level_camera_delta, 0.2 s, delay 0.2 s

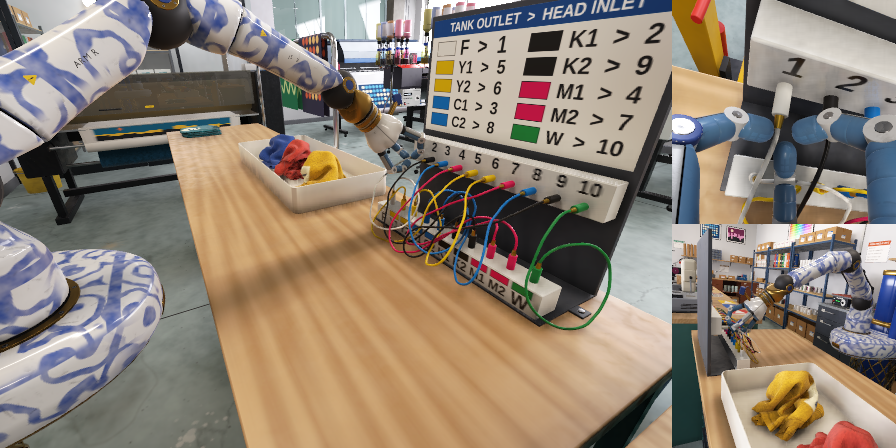R 176 213 781, 68 67 29, 27 13 -95, 14, tips 0 -18 133, 14 8 132, -10 7 132. Base. Camera 1190, -1 44 90, 100 3 0

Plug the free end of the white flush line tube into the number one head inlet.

R459462483500500500511t500498500i503502501m492503502 B500500500
